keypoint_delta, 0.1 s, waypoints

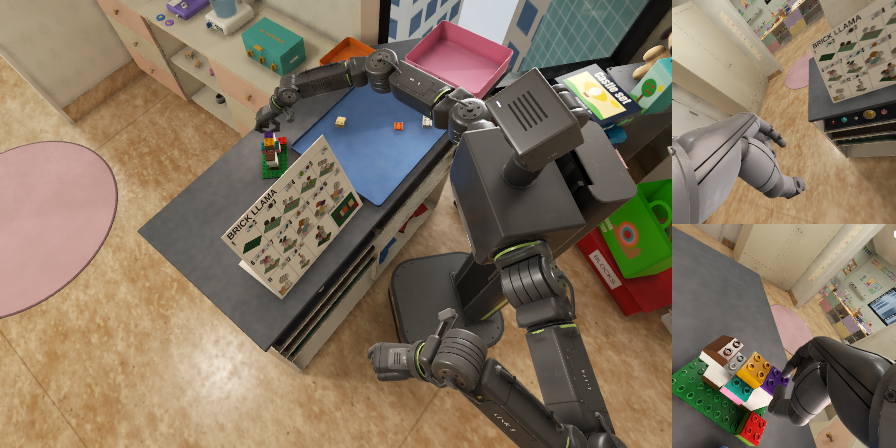R -292 1040 884, -3 100 0, -100 -3 -9, 6, tips 15 25 90, 15 51 91, 5 37 61, -8 34 55, -18 33 49. L 59 796 100, 0 100 0, 99 0 -11, 30, tips 13 -10 104, 12 -69 105, 5 -37 63, -8 -34 55, -17 -32 50. Base. Camera 1157, -5 89 45, 100 6 0

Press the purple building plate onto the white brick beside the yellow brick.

R500504500496500499505500500t500501500i500502501m500500500r500500500l500500500 L500500500505500500496500501t499500501i500500500m500500500r500500499l500500500 B500500500
